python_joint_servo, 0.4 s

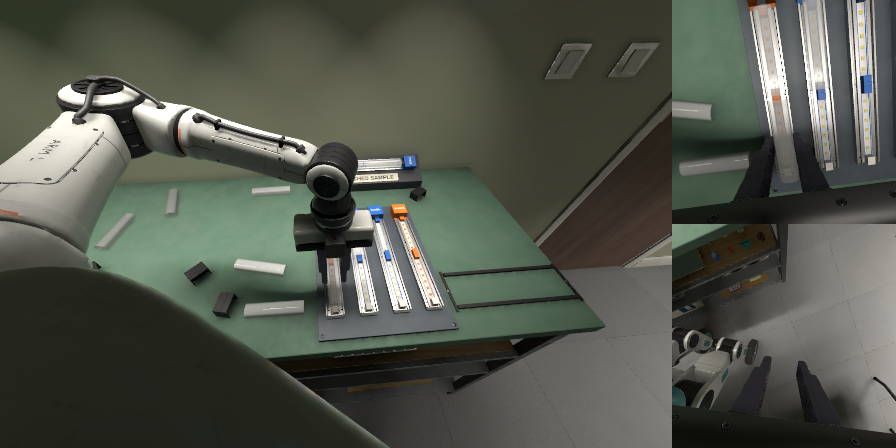R joints 114 102 -97 135 -82 105 30, 259 -400 153, 0 0 -100, 8 -100 0, 38. L joints 94 48 -102 122 88 -81 108, 375 181 58, 0 0 -100, 57 -82 0, 28. Torso joints 388. Base. Head 30 46. Camera 140 40 498, 60 35 -72, 50 -87 0
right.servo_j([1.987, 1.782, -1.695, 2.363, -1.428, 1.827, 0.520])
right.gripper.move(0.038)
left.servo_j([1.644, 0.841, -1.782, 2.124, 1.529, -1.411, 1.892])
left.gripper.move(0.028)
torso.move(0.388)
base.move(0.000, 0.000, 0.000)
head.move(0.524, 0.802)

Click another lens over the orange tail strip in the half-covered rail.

left.servo_j([1.633, 0.845, -1.787, 2.124, 1.515, -1.402, 1.891])
left.gripper.move(0.000)
